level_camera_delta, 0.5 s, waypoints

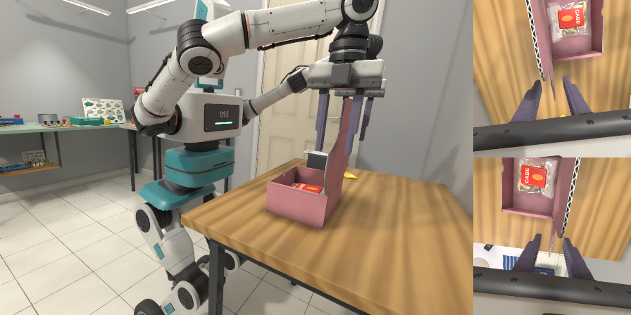R 209 79 460, 0 100 0, 83 -1 -56, 45. L 366 80 691, 0 100 0, -83 0 56, 45. Base. Camera 1090, 1 24 97, 100 -5 0

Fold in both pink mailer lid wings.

R500508500501500500460 L500510500500500500460 B500500500
